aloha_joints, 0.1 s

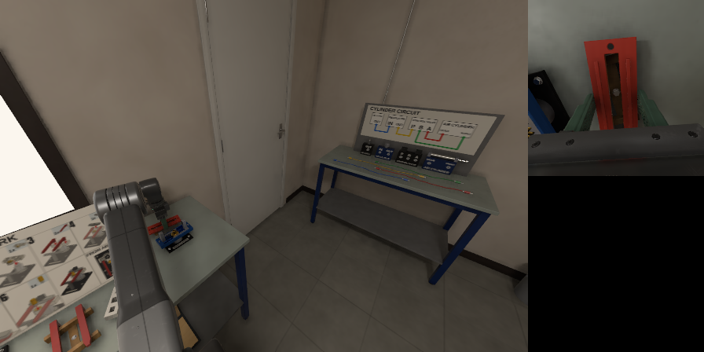R joints 10 72 34 0 74 -95, 768 -188 30, 0 0 -100, 100 -9 0, 57. Torso joints 445. Base. Camera -101 -64 713, 62 -61 -49, -70 -72 0
[0.170, 1.262, 0.590, 0.000, 1.287, -1.654, 0.52, 0.445, 0.000, 0.000, 0.000]

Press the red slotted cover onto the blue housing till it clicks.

[0.175, 1.183, 0.644, 0.000, 1.313, -1.677, 0.43, 0.445, 0.000, 0.000, 0.000]
